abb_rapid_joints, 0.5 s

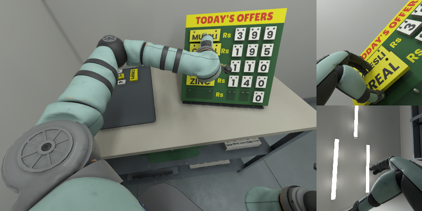R joints 10 11 -36 132 -134 -68 -128, 289 -113 315, 15 44 89, 5 -90 44, 81, tips 13 -10 103, 18 89 104, 3 90 105. L joints 92 60 -82 106 149 114 -116, 655 245 222, 68 36 -64, -57 -30 -77, 43, tips 13 -11 104, 18 -66 105, 4 -66 105. Torso joints 213. Base. Head 39 42. Camera 142 53 481, 46 47 -76, 62 -78 -10
T_ROB_R: MoveAbsJ [10.2,11.1,-35.9,131.8,-134.1,-67.9,-128.2], vmax, fine, tool0;
T_ROB_R: g_MoveTo 80.6;
T_ROB_R: Set_thumb [12.6,-10.4,103.3];
T_ROB_R: Set_index [17.8,89.1,104.3];
T_ROB_R: Set_middle [3.4,89.7,105.3];
T_ROB_L: MoveAbsJ [91.9,59.9,-82.1,106.3,148.7,113.9,-116.3], vmax, fine, tool0;
T_ROB_L: g_MoveTo 42.7;
T_ROB_L: Set_thumb [12.5,-10.7,104.5];
T_ROB_L: Set_index [18.2,-65.7,105.1];
T_ROB_L: Set_middle [3.5,-66.2,105.5];
Set_torso [212.6];
Set_base [0.0,0.0,0.0];
Set_head [39.0,42.0];

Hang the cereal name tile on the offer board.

T_ROB_R: Set_thumb [12.6,-10.3,103.3];
T_ROB_R: Set_index [17.8,89.0,104.3];
T_ROB_R: Set_middle [3.4,89.6,105.3];
T_ROB_L: MoveAbsJ [90.4,60.7,-80.9,106.3,149.0,111.0,-114.0], vmax, fine, tool0;
T_ROB_L: g_MoveTo 27.8;
T_ROB_L: Set_thumb [13.8,-31.1,101.3];
T_ROB_L: Set_index [17.7,-52.8,103.1];
T_ROB_L: Set_middle [3.6,-59.3,104.2];
Set_base [0.0,0.1,0.0];
